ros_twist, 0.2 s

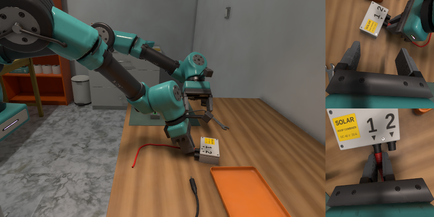R 821 10 24, 44 -8 -90, -18 -98 0, 14. L 858 124 112, 7 -73 -68, -100 -10 0, 76. Camera 729 -557 414, 0 91 -41, 100 2 5

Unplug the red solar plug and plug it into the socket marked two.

right_twist: {linear: {x: 0.000, y: 0.000, z: 0.000}, angular: {x: -0.01, y: -0.01, z: -0.01}}
right_gripper: {position: 0.000}
left_twist: {linear: {x: 0.000, y: 0.000, z: 0.000}, angular: {x: 0.00, y: 0.00, z: 0.00}}
left_gripper: {position: 0.076}
